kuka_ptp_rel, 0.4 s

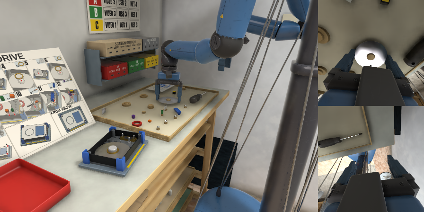R joints 4 -35 137 0 -102 -1, 220 -226 152, 0 0 -100, -6 -100 0, 94. L joints -31 4 83 0 -87 -45, 402 25 26, 0 0 -100, -97 -25 0, 92. Torso joints 845. Base. Camera -31 899 360, 45 -82 -36, -87 -49 2

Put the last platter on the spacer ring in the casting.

L: PTP_REL {A1 -0.01, A2 -0.23, A3 1.85, A4 0.00, A5 -1.61, A6 0.01}
L: GRIP(79.0)
